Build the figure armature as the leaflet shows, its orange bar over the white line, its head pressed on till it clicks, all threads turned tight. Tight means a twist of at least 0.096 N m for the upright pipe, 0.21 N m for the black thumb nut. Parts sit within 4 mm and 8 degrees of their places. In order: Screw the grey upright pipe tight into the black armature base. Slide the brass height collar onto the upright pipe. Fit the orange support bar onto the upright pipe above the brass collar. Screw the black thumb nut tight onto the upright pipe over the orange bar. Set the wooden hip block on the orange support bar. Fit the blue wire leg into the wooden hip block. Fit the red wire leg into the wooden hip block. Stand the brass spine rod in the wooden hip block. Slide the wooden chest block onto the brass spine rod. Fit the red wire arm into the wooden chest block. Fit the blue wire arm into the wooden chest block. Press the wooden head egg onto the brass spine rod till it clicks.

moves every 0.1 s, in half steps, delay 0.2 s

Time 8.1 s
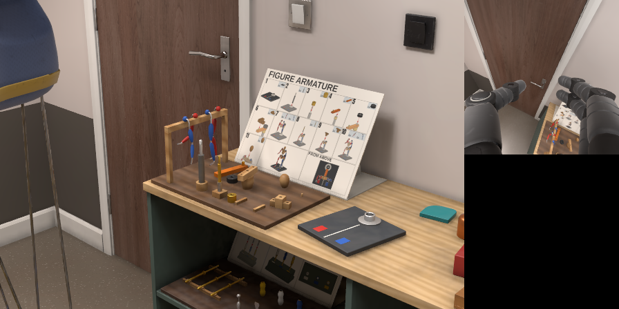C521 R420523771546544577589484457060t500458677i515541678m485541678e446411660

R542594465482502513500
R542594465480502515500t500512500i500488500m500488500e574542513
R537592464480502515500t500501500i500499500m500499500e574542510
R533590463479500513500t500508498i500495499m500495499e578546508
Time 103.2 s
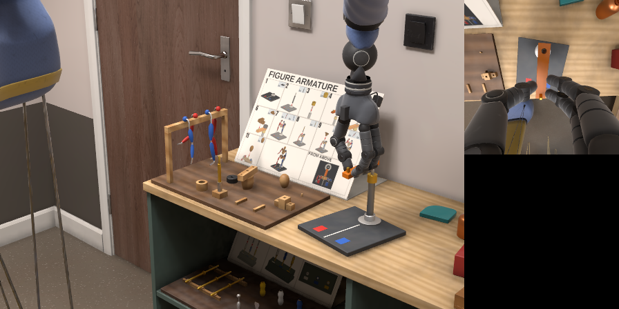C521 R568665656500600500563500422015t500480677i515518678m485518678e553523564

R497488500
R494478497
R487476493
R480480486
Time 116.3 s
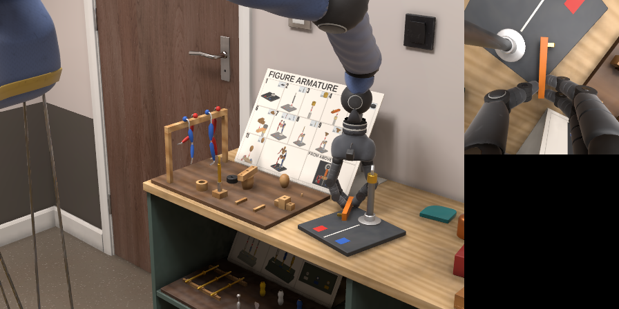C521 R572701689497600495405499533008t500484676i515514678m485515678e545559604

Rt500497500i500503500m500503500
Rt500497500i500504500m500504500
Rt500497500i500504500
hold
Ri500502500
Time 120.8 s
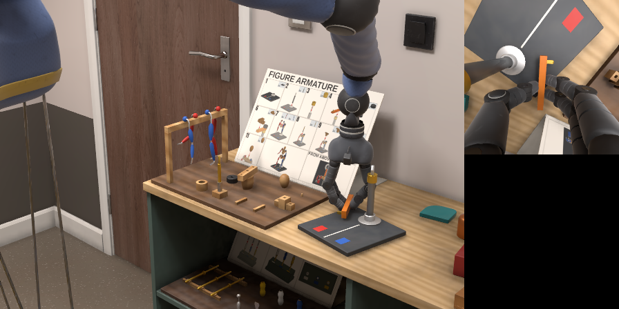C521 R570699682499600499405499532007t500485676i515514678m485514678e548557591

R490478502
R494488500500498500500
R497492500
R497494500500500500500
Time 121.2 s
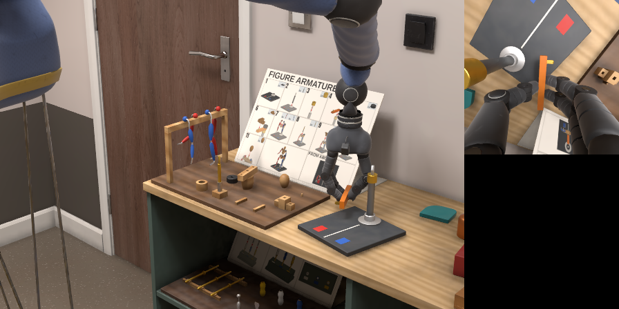C521 R568693682499600499405499532007t500485676i515514678m485514678e549553590

hold
hold
R490460502
R482424505
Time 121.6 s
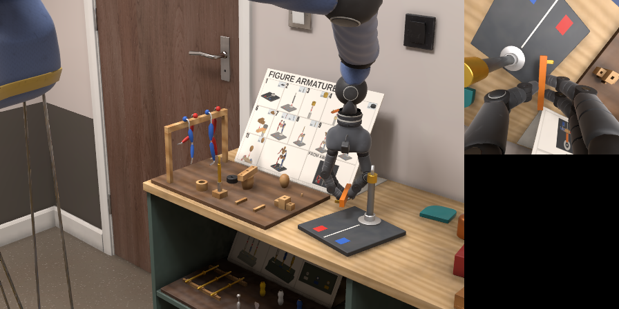C521 R568692683499600500405499531007t500485676i515514678m485514678e549553590

R480400506501500501500
R482402502503502503500
R491406495509506508500e510460457
R498412487517508517500
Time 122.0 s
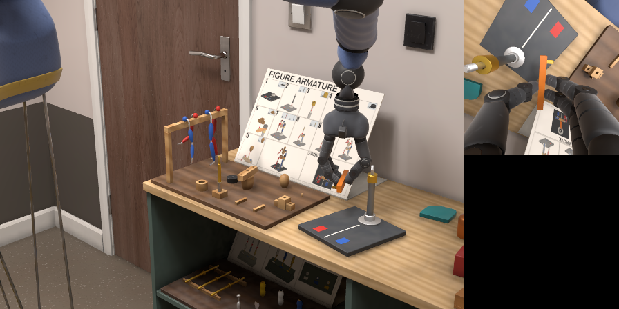C521 R566680683499600500405499531007t500485676i515514678m485514678e551547586

R508428474529514528500
R513442466538520539500
R518460459543522547500
R520472459548524551500
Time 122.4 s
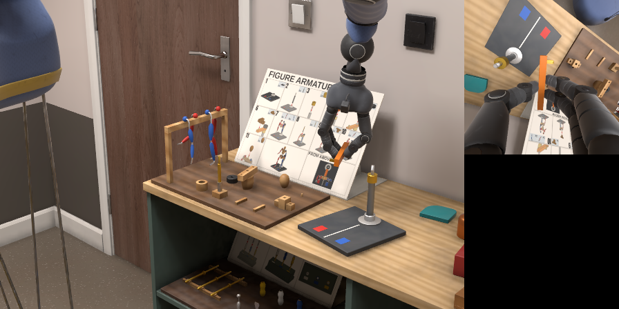C521 R565661680486598516409481538007t500485676i515514678m485514678e552540564

R522484457548524554500
R522492457546522556500
R519498460542518554500
R518504461539516552500e485542478
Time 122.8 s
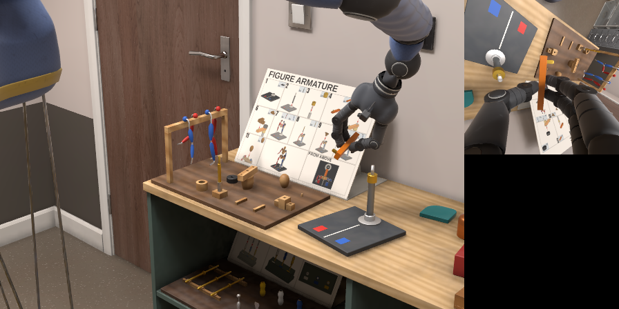C521 R569656673459577549431439538007t500485676i515514678m485514678e547545543

R515506464538514550500
R515506464535512550500
R513506466535510550500e482582513
R511510469532506547500
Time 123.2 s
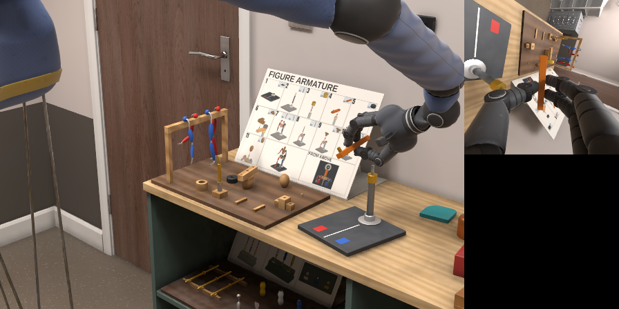C521 R572656667445548568458413527007t500485676i515514678m485514678e545551539

R508514469528504543500
R504522476523504536500
R502528483519504526500
R498530490510502515500
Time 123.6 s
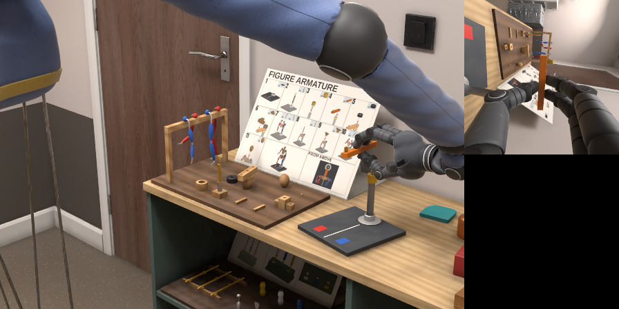C521 R575657661438512577490401508007t500485676i515514678m485514678e541567542

R496528496
R496520499501500501500
R494512500
R496504499
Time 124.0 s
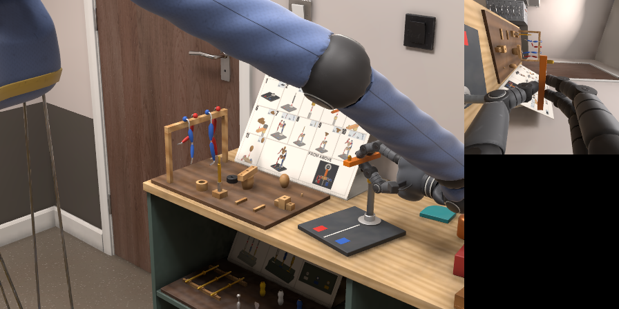C521 R576663659438499579503400500007t500485676i515514678m485514678e537579548

hold
hold
hold
hold
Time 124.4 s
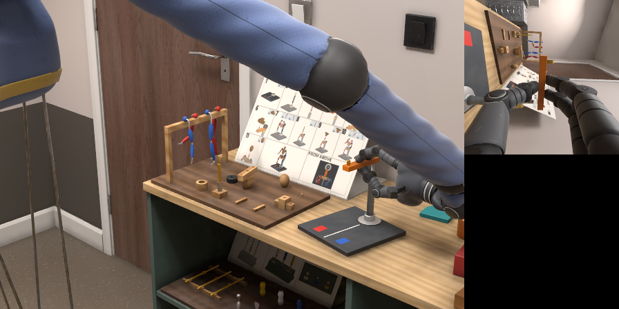C521 R576665659438498578503400500007t500485676i515514678m485514678e536580549

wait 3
R496502499501502499500
R494510500503502497500
R494512500
R496508501501502499500
R497506500
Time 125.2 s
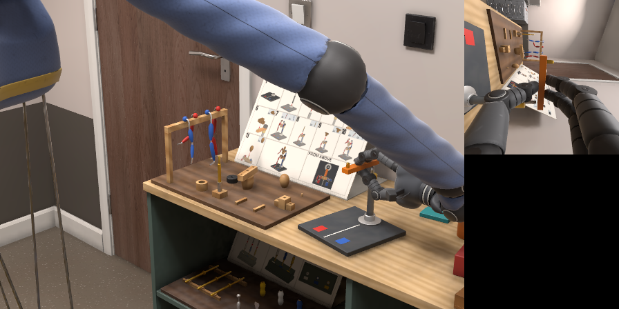C521 R575667659439498579502400499007t500485676i515514678m485514678e536581550

R496502499
hold
R496496499
hold
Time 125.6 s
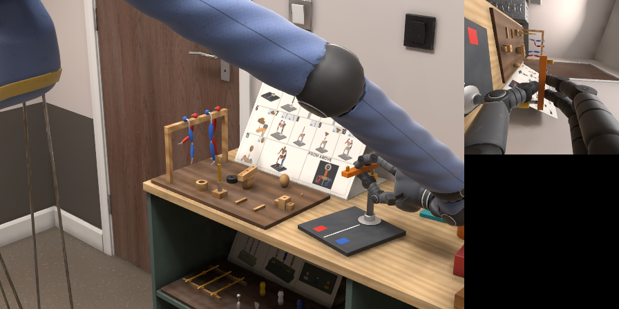C521 R575669659439498579502400498007t500485676i515514678m485514678e535583551

hold
R497496500
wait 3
R496506499
R496514499
R496518501
R497512500
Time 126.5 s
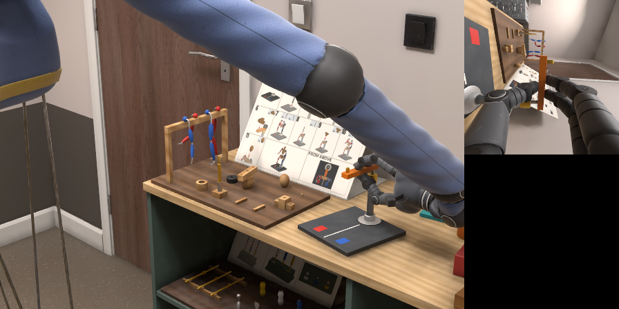C521 R575670659439498579502400498007t500485676i515514678m485514678e535583551

R496508501
hold
R496498499
hold
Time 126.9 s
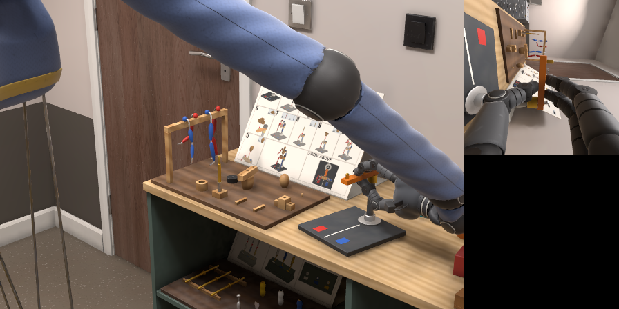C521 R575673659439498579502400498007t500485676i515514678m485514678e534586554

hold
hold
hold
Rt500506498i500495499m500494498
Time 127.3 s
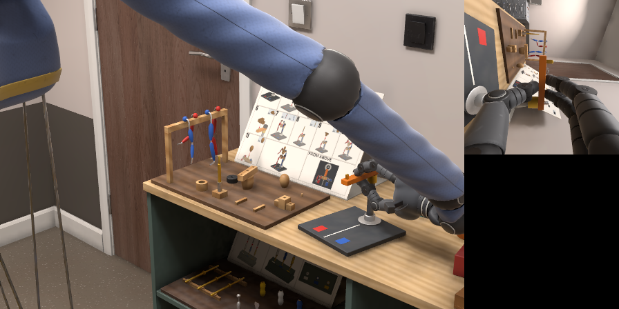C521 R575673659439498579501400498007t500485676i515514678m485515678e534586554

Rt500499500i500499500m500499500
Rt500498500i500501500m500501500
Rt500497500i500503500m500503500
Rt500497500i500505500m500504500
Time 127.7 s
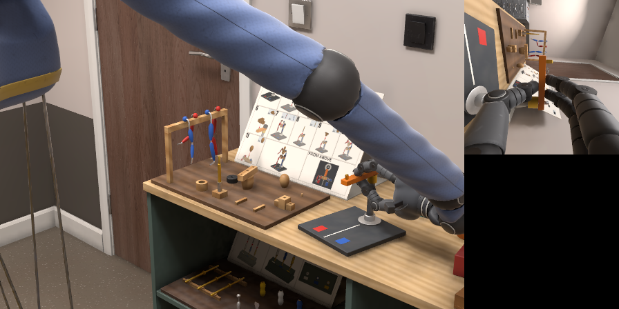C521 R575673659439498579501400498009t500483676i515514678m485515678e534586554

Rt500493500i500509500m500508500
Rt500489500i500512500m500511500
R497496500
hold
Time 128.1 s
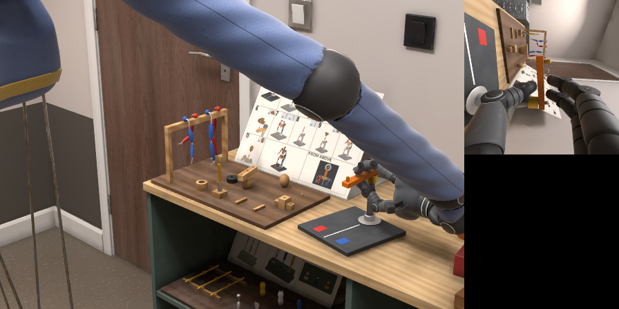C521 R575673659439498579502400498020t500478676i515520678m485521678e534586554

hold
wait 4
R497496497
R499496496
R503496491
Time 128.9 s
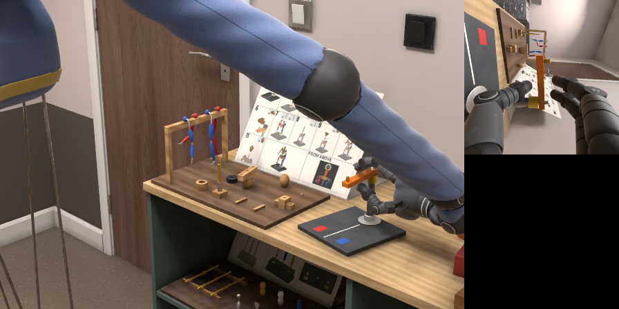C521 R576673659439498579502400498036t500470676i515528678m485528678e534586555

R508498486
R512498479
R516498471
R516496471
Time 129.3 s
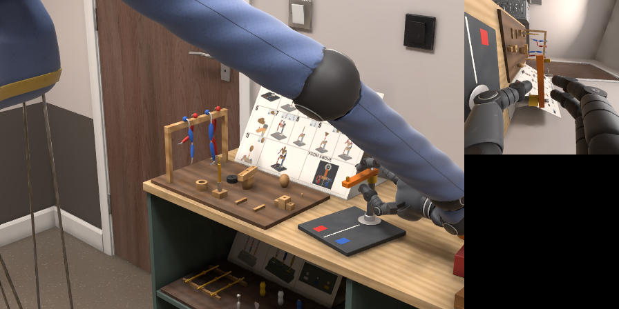C521 R577674657439498579502400498036t500470676i515528678m485528678e535586555

R514496477
R508494486
R501496493
hold
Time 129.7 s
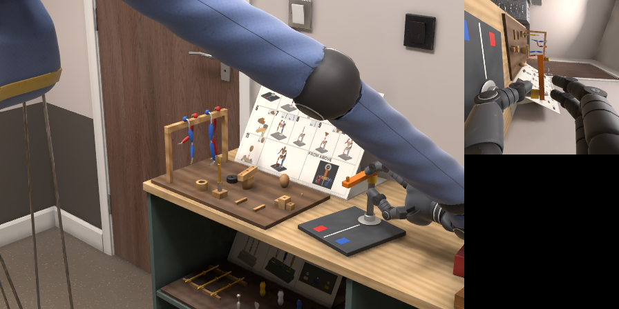C521 R581674651439498579502400498036t500470676i515528678m485528678e535586556

R494496500
hold
Rt500497501i500503501m500503501
Rt500482505i500518504m500518504
Rt500464506i500534505m500540505
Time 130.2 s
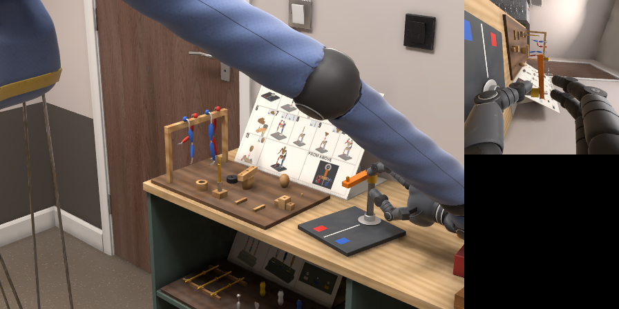C521 R582674651439498579502400498036t500470676i515528678m485528678e535586556

Rt500449501i500552500m500548501
Rt500457497i500546496m500545496
Rt500472494
Rt500487495i500513496m500514496
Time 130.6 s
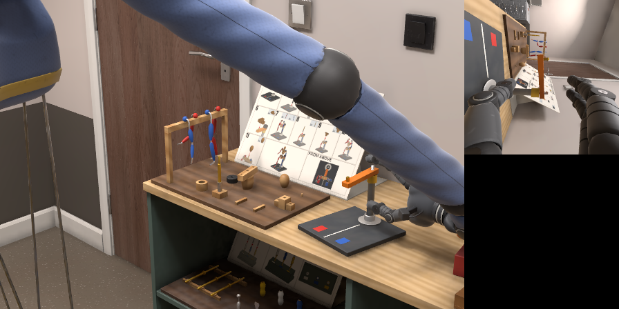C521 R582674651439498579502400498119t500428682i515570683m485570683e535586556

Rt500494497
Rt500497499
R497470500t500508500i500492500m500492500
R497426500t500513500i500488500m500488500
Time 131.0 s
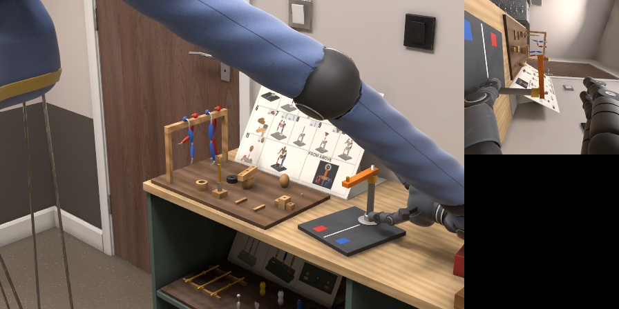C521 R582674651439498579502400498152t500409676i515590678m485590678e535586556

R500392497t500512500i500488500m500489500
R497382497t500509499i500489499m500490499
R490390504500500494500t500507500i500489500m500490500
R481406517501500484500t500506500i500488500m500489500
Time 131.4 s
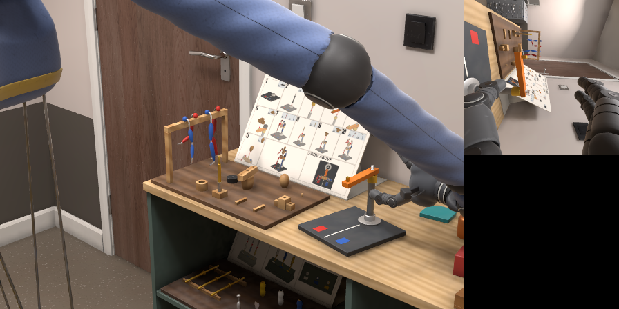C521 R582659651439498579501400499134t500421677i515577678m485578679e537578546

R465426533501498470500t500506500i500488500m500489500
R447448549501496456500t500507500i500488500m500489500
R432464565500494445500t500507500i500488500m500489500
R421480574499490435500t500508500i500488500m500489500
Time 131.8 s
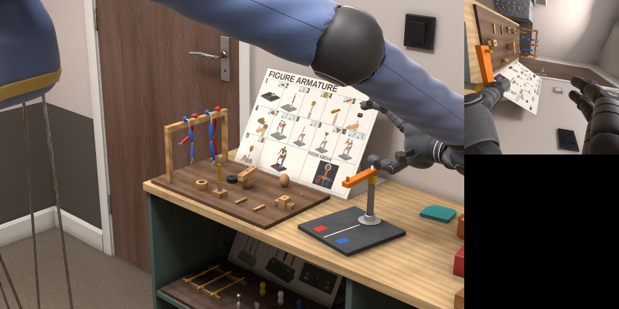C521 R577642656439507579486401499113t500429677i515563678m485565678e539564532

R414486578499486429500t500508500i500488499m500489500e518444504
R414490578497480428500t500509500i500488494m500488498e514460514
R412492577494476431500t500509500i500488488m500488493
R414488578493472432500t500510500i500487484m500488488
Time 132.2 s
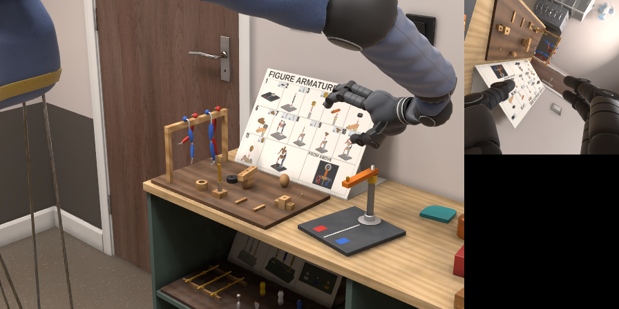C521 R561640672443535574444417496090t500438677i515549677m485552678e542549528

R413490580494468436500t500509500i500489488m500488484
R413490580496466441500t500511493i500497493m500489488
R413494580497464445500t500512488i500497497m500497493
R414496578499460449500t500512484i500497499m500497498e520498589
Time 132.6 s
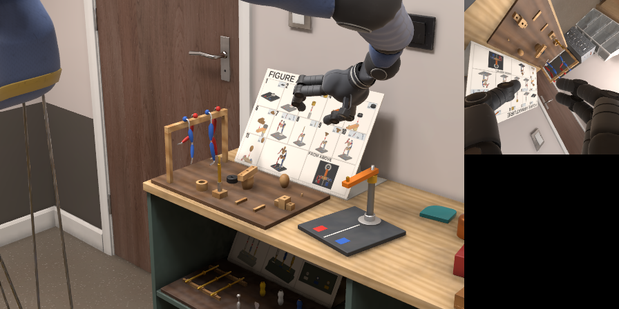C521 R544639688452562562415451482062t500449677i515533661m485535664e545544535

R415506577499460455500t500512488m500498500e521500606
R419518575498460456500t500508496i500499500m500498500
R422534572495460459500t500504503i500495498m500493498
R426550568489462459500t500497501i500499500m500499500
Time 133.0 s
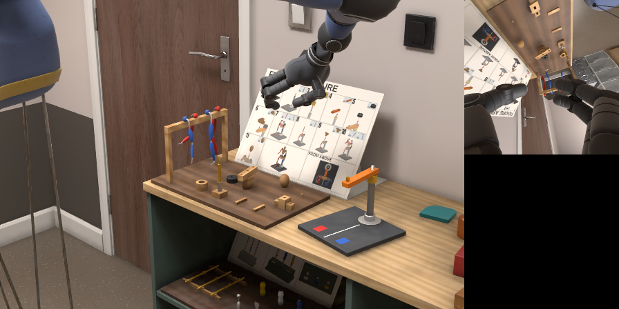C521 R527641704461577550411482458042t500466660i515530660m485531660e550544553

R432564562485464461500t500499497
R437572556482466464500t500501496i500502501
R443580551481470468500e482514649
R449586548480472469500t500504499i500499500m500499500
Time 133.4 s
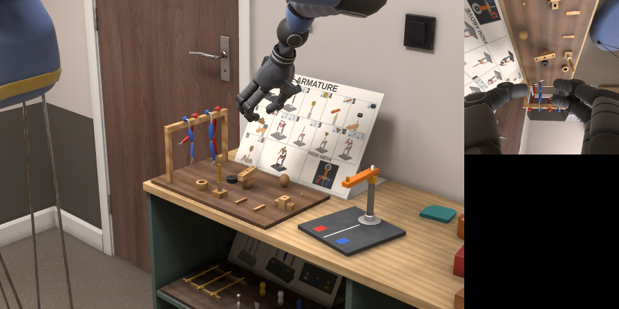C521 R514653718472590534424502435040t500466660i515528659m485529660e551547580

R453592543478474471500t500502500i500500501m500501500
R454594542477474472500t500501500
R458594538478476476500m500501500
R464590532481480479500
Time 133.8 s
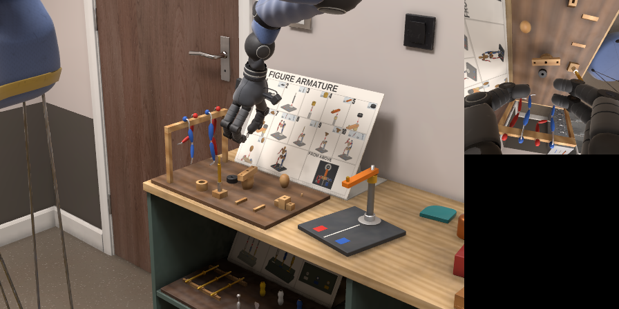C521 R504672727486598516441505419037t500469659i515529660m485529660e546551611

R469582523484484482500
R479566516490490487500
R486548506493494493500
R494530500e482512524
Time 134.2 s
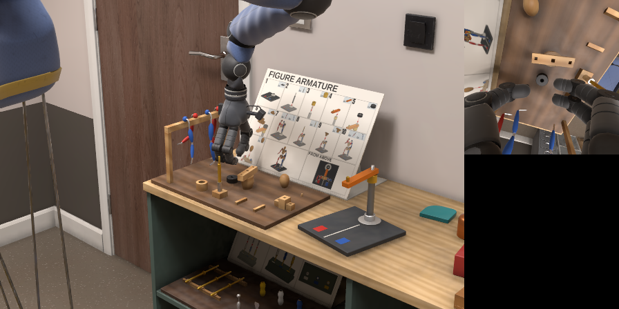C521 R498691733498600502454501411038t500469659i515529660m485530660e534558636

R497514500
hold
R497498500
hold
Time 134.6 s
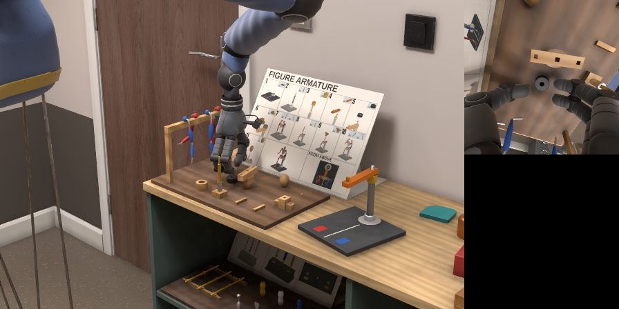C521 R497697734499600500455500410038t500469659i515529660m485530660e530561642

hold
R497498500
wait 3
R497516500
R497534500499502501500
R497538500
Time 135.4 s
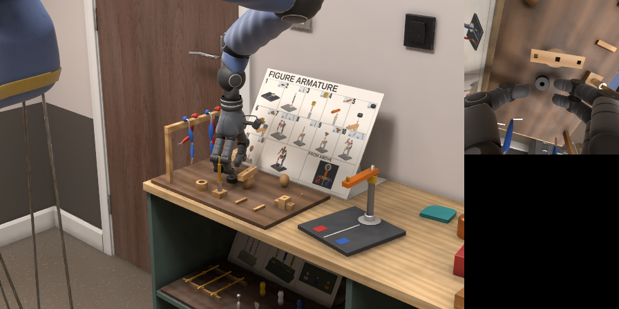C521 R497697734499600500455500411038t500469659i515529660m485530660e530561642

R496528501
R496518499
R499510499
hold
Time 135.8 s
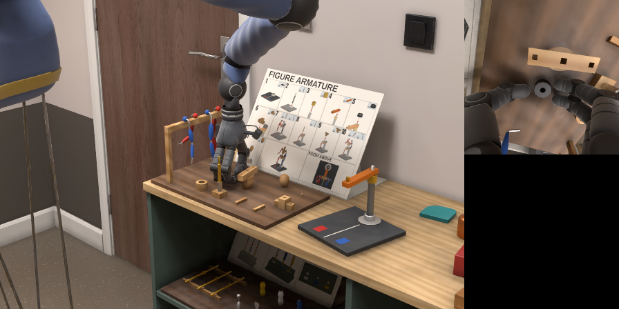C521 R497705734498600499455499411038t500469659i515529660m485530660e527565644

hold
R497498500
hold
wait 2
Rt500505500i500495500m500495500
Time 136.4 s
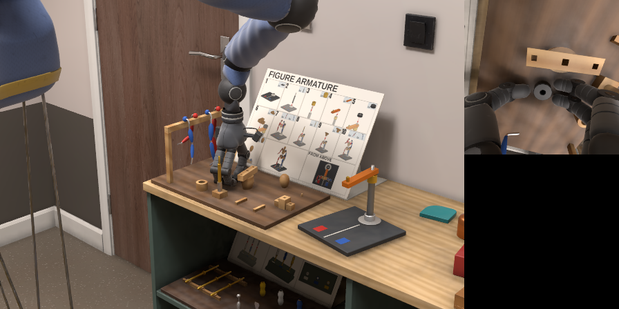C521 R497706734499600500455499411038t500469659i515529660m485530660e527566644

hold
Rt500505500i500495500m500495500
Rt500503500i500495500m500495500
Rt500502500i500495500m500495500
Rt500502500i500495500m500495500
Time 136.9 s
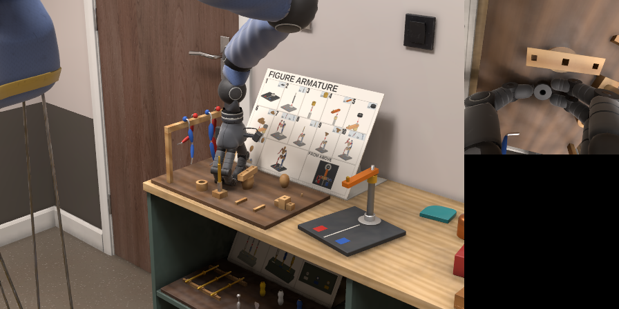C521 R497706734499600500455499411028t500474659i515524660m485525660e527566644

Rt500498500i500495500m500495500
Rt500500499i500499499m500499499
Rt500503498i500498499m500499499
Rt500506497i500498498m500498498
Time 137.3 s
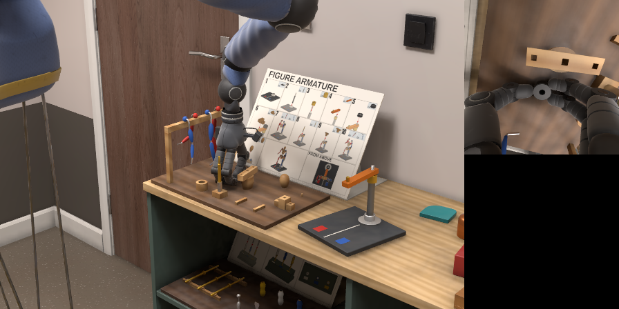C521 R497706734499600500455499411024t500474659i515520661m485521660e527566644

hold
Rt500506498i500495498m500495498
hold
hold
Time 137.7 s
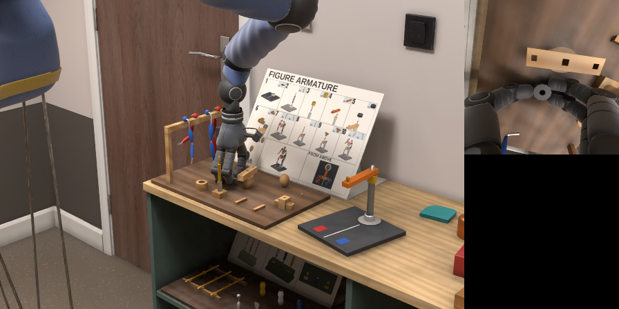C521 R497706734499600500455499411022t500476658i515520660m485521660e527567644

R497486500
R497474500
R497466500
R497468497
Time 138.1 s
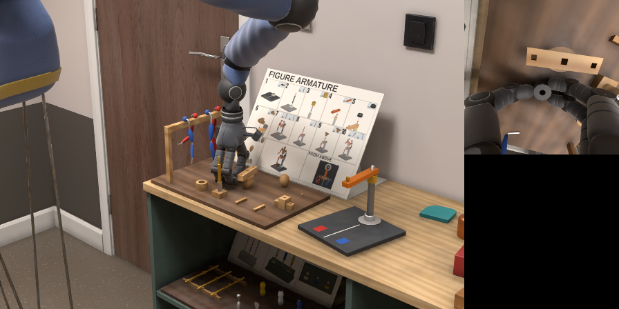C521 R497705734499600500454499411022t500476658i515520660m485521660e527566644

R496474499
R497482500
R497488500
hold
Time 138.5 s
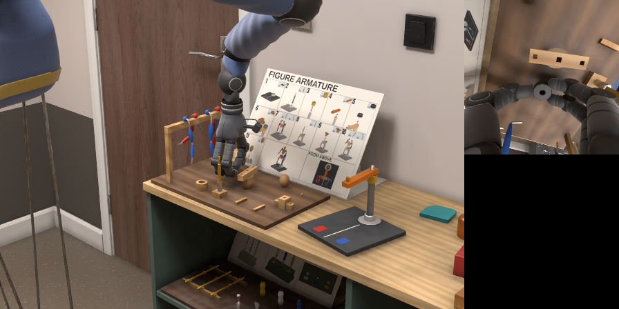C521 R497699734499600500455499411022t500476658i515520660m485521660e529563643

R497496500
hold
hold
R511456488500492500500
R525416477500486500500
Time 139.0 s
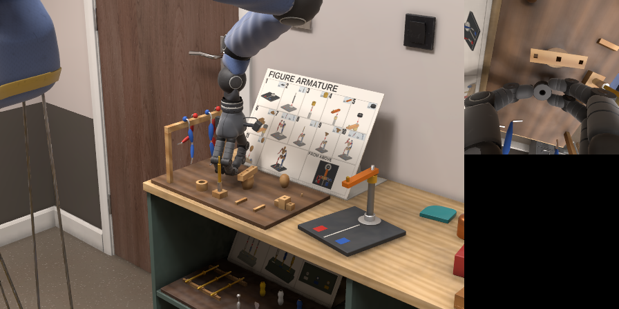C521 R497698734499600500454499411022t500476658i515520660m485521660e529563643

R538394470500482500500
R536400462499480499500
R540404461497478500500
R543410458497476500500e534434455
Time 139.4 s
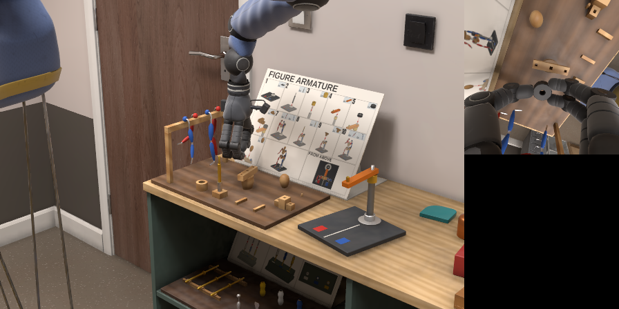C521 R502683729499600500464500407022t500476658i515520660m485521660e535554637

R549422452497472500500
R553436448497470500500
R560454441499466501500
R565468438500464500500
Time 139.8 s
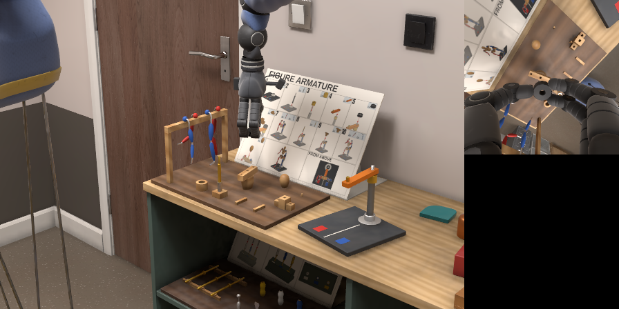C521 R512666720499600500482499402022t500476658i515520660m485521660e543540627

R568482435499464499500
R568488438497462500500
R567494436497462500500e517478439
R567496436499462499500e514482442
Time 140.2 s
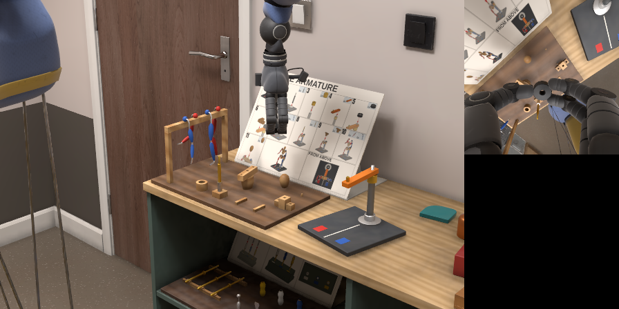C521 R526660707500600499508499400022t500476658i515520660m485521660e549534612

R568498435499464499500e513484440
R568500435499464499500e510486443
R567504434499462499500
R567500436500462500500
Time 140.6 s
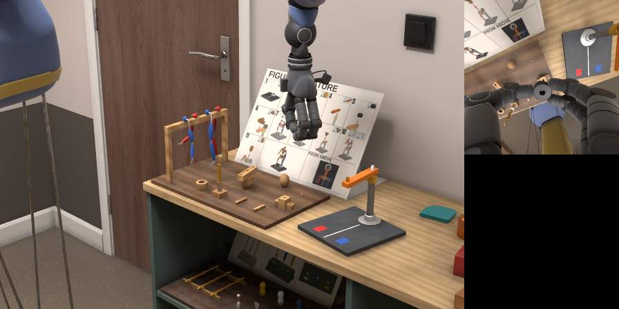C521 R541660694500600498534498406022t500476658i515520660m485521660e552529599

R568504435499462501500t500504499i500495497
R569502436499464499500
R567502436499464499500
R567500436499462499500
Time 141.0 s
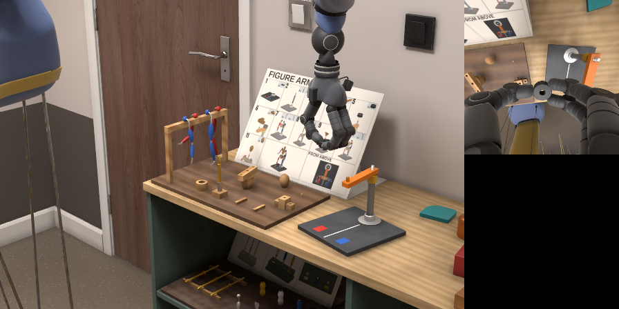C521 R556662680500600498559499419022t500476658i515520660m485521660e553527586

R564496439499464499500e502488460
R561492445499466499500e501486467
R553496456499472499500e500490477
R542502471500478500500e500500489
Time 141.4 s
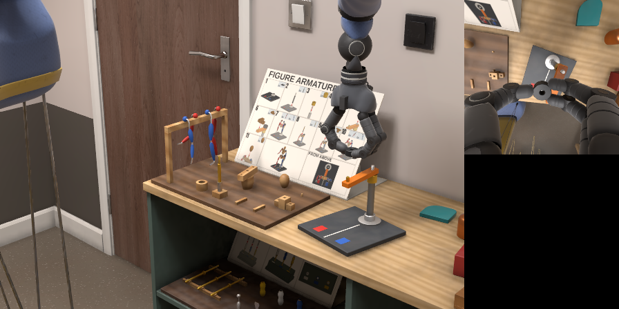C521 R570662667501600498578498438022t500476658i515520660m485521660e554524576

R524514487500488500500e500508506
R513514498499494499500e499516510
R504510501e500512517
R497508500
